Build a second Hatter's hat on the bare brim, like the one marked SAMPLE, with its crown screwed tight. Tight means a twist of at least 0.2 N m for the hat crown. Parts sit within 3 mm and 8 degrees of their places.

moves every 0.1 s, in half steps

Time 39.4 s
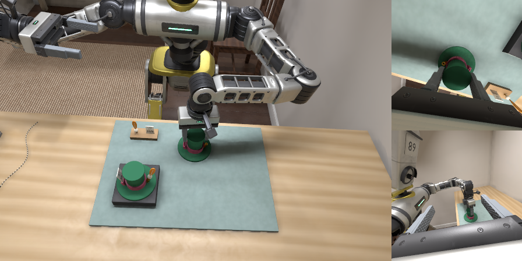C554 R439596382599507492492494401110e368638439 L508665359500600500401500489058e578619376

L502500501498612499500e500494500
L502502501500610500500
L502502501500610500500
L502502501498610499500
L502502501498610499500
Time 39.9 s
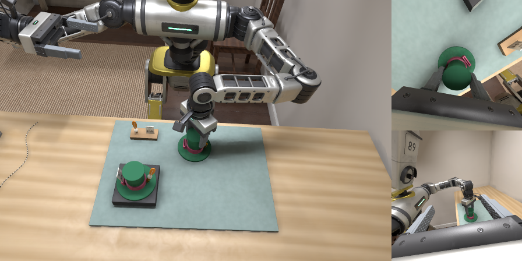C554 R439596382599507492492494401110e368638439 L508665359500600500448500585058e578618376

L502502501500610500500
L501502498500610500500
L501502498498610499500
L501502498498610499500
L501502498498610499500
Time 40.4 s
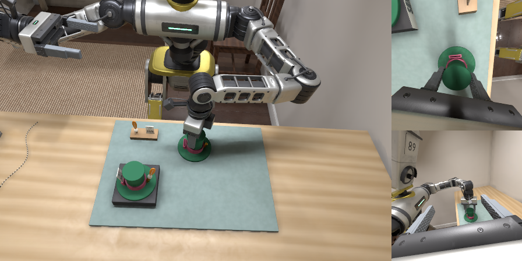C554 R439596382599507492492494401110e368638439 L508665360500600500545500589058e578619376

L501502498500610500500
L501502498500612500500
L500502500499612502500
L500502500499610502500
L500502500500610500500
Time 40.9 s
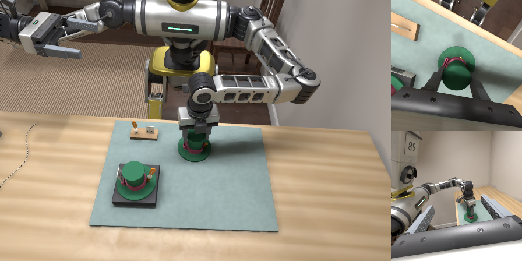C554 R439596382599507492492494401110e368638439 L508665360500600500600500507058e578619376

L500502500500610500500
L500502500500610500500
L500502500500610500500e500496500
L500502500500610500500
L500502500500586500500
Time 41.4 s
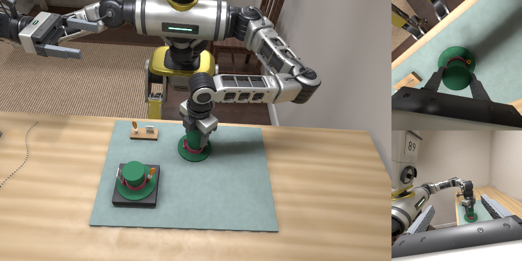C554 R439596382599507492492494401110e368638439 L508665360500600500558500419058e578618376

L500502500500544500500
hold
hold
L500502500502498501514
L500502500500498500511
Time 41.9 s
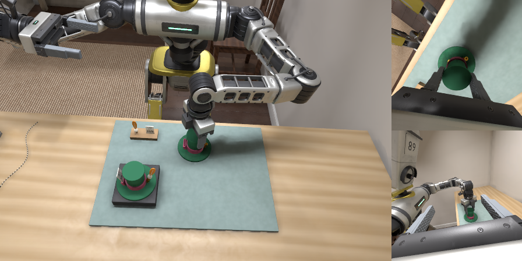C554 R439596382599507492492494401110e368638439 L508665360500600500541500409069e578619376

L500500500500500500500
hold
L498498499500492500500
L498500499500454500500
L500500500500412500500
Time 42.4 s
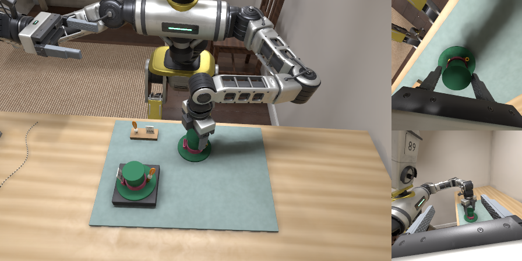C554 R439596382599507492492494401110e368638439 L508665359500600500554500416069e578619376

L500500500500394500500
L500500500500390500500
L500500500500390500500
L500500500500390500500e504494501
L500500500500390500500
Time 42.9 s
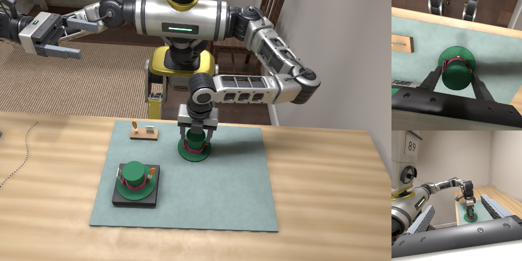C554 R439596382599507492492494401110e368638439 L508665359500600500600500500069e578619376

L500500500500390500500
L500500500500390500500
L500500500500390500500
L500500500499390502500
L500500500499390502500
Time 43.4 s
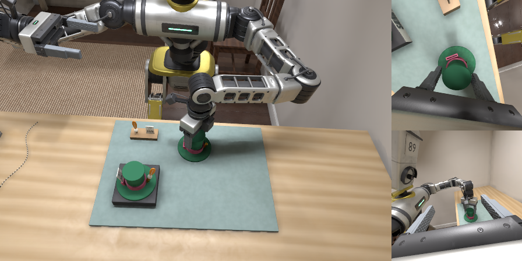C554 R439596382599507492492494401110e368638439 L508665359500600500552500586069e578618376

L500500500500390500500
L500500500500390500500
L500500500500390500500
L500500500500390500500
L500500500500388500500e500494500
